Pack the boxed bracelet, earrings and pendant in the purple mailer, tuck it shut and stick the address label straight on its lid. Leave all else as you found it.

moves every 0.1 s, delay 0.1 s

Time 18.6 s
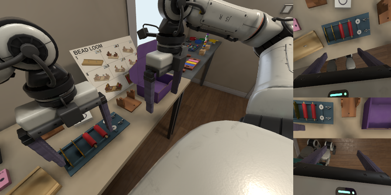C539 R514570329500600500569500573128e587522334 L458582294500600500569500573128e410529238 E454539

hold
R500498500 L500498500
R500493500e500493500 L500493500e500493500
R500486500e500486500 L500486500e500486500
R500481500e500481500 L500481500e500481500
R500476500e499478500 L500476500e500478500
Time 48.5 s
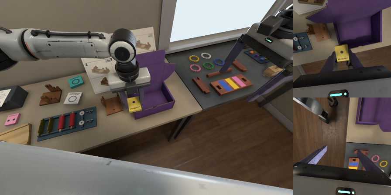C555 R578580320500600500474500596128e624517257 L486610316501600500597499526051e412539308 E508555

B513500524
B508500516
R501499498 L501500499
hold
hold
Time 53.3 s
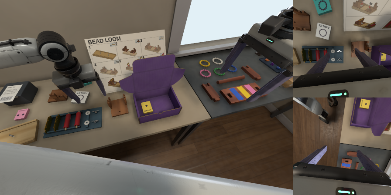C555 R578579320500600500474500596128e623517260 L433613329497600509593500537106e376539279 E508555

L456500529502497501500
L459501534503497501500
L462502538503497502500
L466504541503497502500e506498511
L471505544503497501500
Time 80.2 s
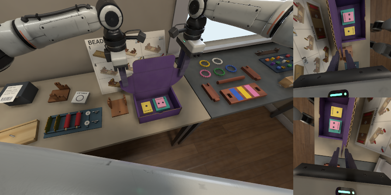C555 R540601358499600500473499596022e580527294 L475601340500600501526501403024e408539306 E508555

hold
R500500500500500500497 L500500500500500500497
R500500500
R500500500500500500497 L500500500500500500497
hold
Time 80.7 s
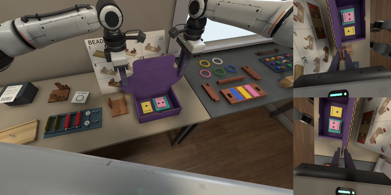C555 R540601358499600500473499596013e580527294 L475601340500600501526501403015e408540306 E508555

R500500500500500500497 L500500500500500500497
hold
R500500500500500500497 L500500500500500500497
hold
R500500500500500500497 L500500500500500500497
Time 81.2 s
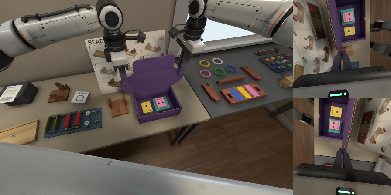C555 R540601358499600500473499596005e580527294 L475601340500600501526501403009e408540306 E508555

L500500500500499500500
R500500499499503499500 L501499499499497500497
R501499498499506499500 L501499498499494500500
R501500496500510499500 L502499497499489500500e500498500
R501500495500514499507 L502499495500485500507
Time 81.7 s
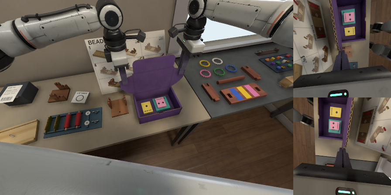C555 R540601358500600499477500597002e580527294 L475601340500600500530500405002e408540306 E508555

R500500494500517499500 L503499494500483500500
R500500494500518499500 L503500495500482500500
R500500494500518499500 L504500495500482500500
R499500493500518500500 L504500495500482500500
R499500493500518500500 L504500496500482500500
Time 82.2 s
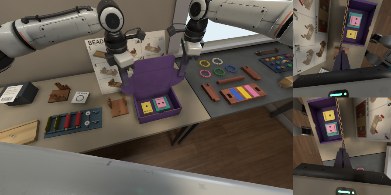C555 R541601354500600500511500599002e584526293 L476601337500600500561500421002e408540306 E508555

R498500494500518500500 L505500496500482500500e502497501
R498500495499518500500 L505500496500482500500
R497499495499518500500 L505499496500482500500
R497500494500518500500e500494499 L505499496500482500500
R497500494500518500500 L505500497500482500500
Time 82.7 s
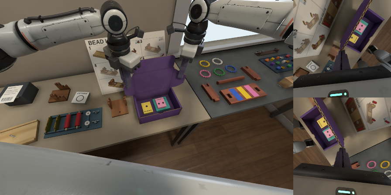C555 R540601351500600500543500590002e585524292 L479601334500600500584500445002e409540307 E508555

R497500494500518500500 L506500497501482499500
R496500494500518500500 L506500497501482500500
R496500494501518501500 L507500497502482500500e505497502
R496500494501518501500 L507500497502482500500e502496501
R496501494502518501500 L507500497503482500500
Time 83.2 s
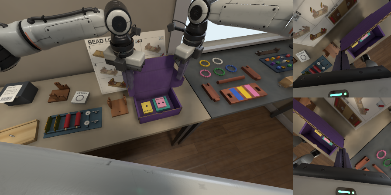C555 R538601348499600502571499571002e587522291 L482601333499600502597501477002e411539308 E508555

R495502494502518501500 L507501497503483500500
R496501494502518502500 L507501498503483499500
R496501493503517502500 L507502497504483499500
R495502493504517503500 L507502496506483500500
R496503492506516504500e511493493 L507503495507483500500
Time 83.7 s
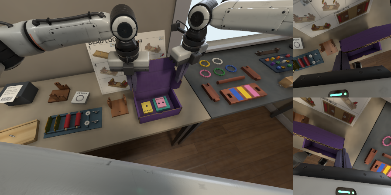C555 R536601345498600508590498544002e592520288 L486601331498600508600501509002e414539309 E508555

R497504491508515505500e515492490 L507504494509485500500
R498506491510513505500e518494488 L507505493512487500500
R500508490512510506500e521496486 L506508491514490501500
R502509489514507506500 L505509490516494502500
R503511488515504506500 L504511489517496503500
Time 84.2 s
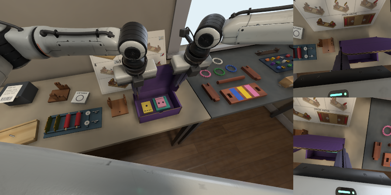C555 R535604341493596526597501523002e599517284 L489604328493596526595498531002e418539310 E508555

R503512488515502505500e513503491 L504512489517498504500e524503505
R503512490515501505500e518513489 L503512490516499504500e527502505
R502511491513500504500 L502511491515499504500e529500504
R501509494510500503500 L502509494511500503500e523496503
R500505497506500502500 L501505497506500501518e515494501
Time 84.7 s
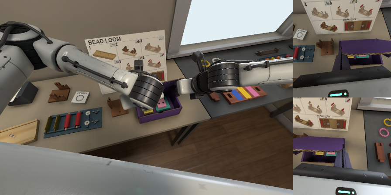C555 R536610334485582555598505520002e611524276 L491610322485582555594495534002e434540313 E508555

L500502499503500500500
hold
R500500500
hold
hold
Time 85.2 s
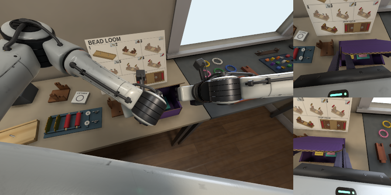C555 R536611334484580558598505520002e612525276 L491611322484580558594494533020e436540313 E508555

L501494495e505490501
L501487490e508481500
L495484485497501500500e496480500
L486485484492503499497
L475492490488506497500
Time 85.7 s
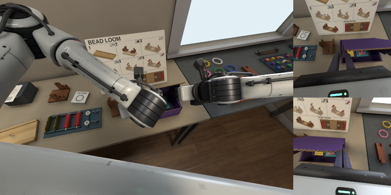C555 R536611334484580558598505520002e612525276 L489605316487583555595495531020e433532313 E508555

L468500498486507495500
L475504512488507490500
L487504525491507486497
L494504534494507484500
L498504537496506483497e453508469
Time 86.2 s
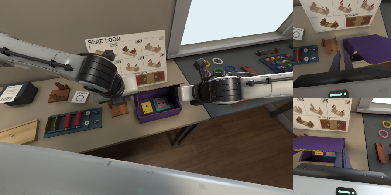C555 R536611334484580558598505520002e612525276 L478606324511592538596480520014e396534300 E508555

L506504537496505482500
L516504535497505482497
L531505531499505483500
L544506526500504484497
L552507522500503485500e524513518
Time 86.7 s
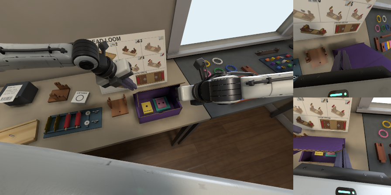C555 R536611334484580558598505520002e612525276 L487608341540586532588454514000e389539294 E508555

L553507518500503487500
L544507512500503489500
L533508505500502492500
L520508497501501495500
R500500500500500501518 L511507492501500498500
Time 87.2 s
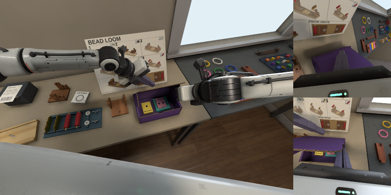C555 R536611334484580558598505520002e612525276 L510613348558576530577437510000e401548302 E508555

L504505493
hold
hold
hold
hold
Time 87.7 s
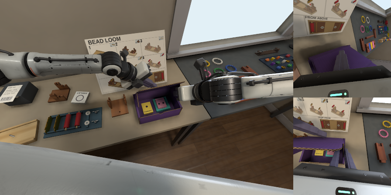C555 R536611334483580558598506520020e612525276 L511614346558575530577437510000e401549302 E508555

R500499500
R501494496
R502488492500500500516
R504482487501497499500
R504480485502494498500
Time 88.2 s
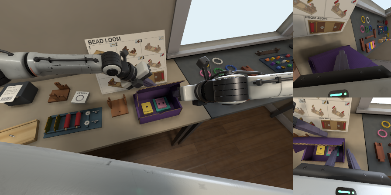C555 R537606330483580558597505522036e615522273 L511614346558575530577437510000e401549302 E508555

R504483487502489498500e512487481
R503487490503485497500e514489479
R503488492504483496500
R503489491503483496500e515497477
R504489492503483496500e516502476
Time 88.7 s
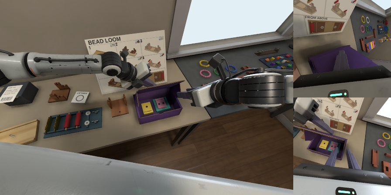C555 R539598325472578556588497547036e623518261 L511614346558575530577437510000e401549302 E508555

R504489492503483496500e516507476
R503489491503483496500e514507477
R503490491504483496500e512506478
R503489491504482496500e511506478
R503489491504482496500
